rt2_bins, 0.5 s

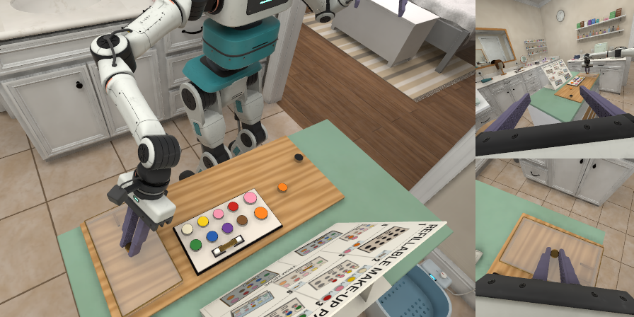R 445 -720 50, 4 -43 -90, -100 -8 0, 21. L 393 249 338, 49 -85 -19, -87 -49 -2, 128. Base. Camera 765 -779 706, -41 50 -76, 68 72 10

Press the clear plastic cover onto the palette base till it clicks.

0 135 143 164 128 128 156 255 128 128 128 128 128 128 0 128 128 128
